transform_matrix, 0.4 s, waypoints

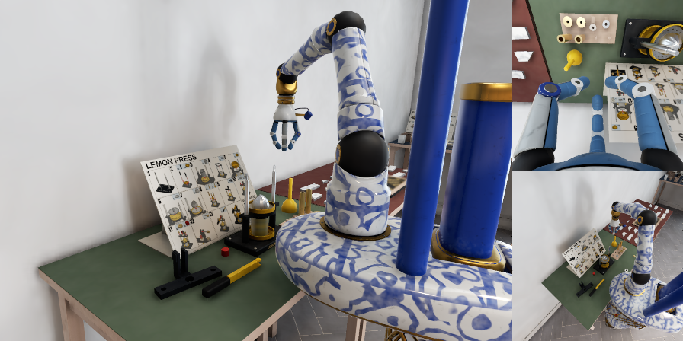R 367 -380 279, -1 1 -100, 68 73 0, 28, tips 0 -22 147, 19 11 147, -19 11 146. Base. Camera -20 778 493, 38 -89 -24, -92 -40 2
matrix: -0.730 0.683 -0.009 0.367 0.683 0.730 0.009 -0.380 0.013 0.001 -1.000 0.279; gripper: 0.028; thumb: 0.000 -0.022 0.147; index: 0.019 0.011 0.147; middle: -0.019 0.011 0.146
base: 0.000 0.000 0.000

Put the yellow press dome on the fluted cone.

matrix: -0.740 0.673 0.005 0.366 0.673 0.740 -0.001 -0.471 -0.005 0.003 -1.000 0.236; gripper: 0.030; thumb: 0.000 -0.023 0.147; index: 0.020 0.011 0.147; middle: -0.020 0.011 0.147
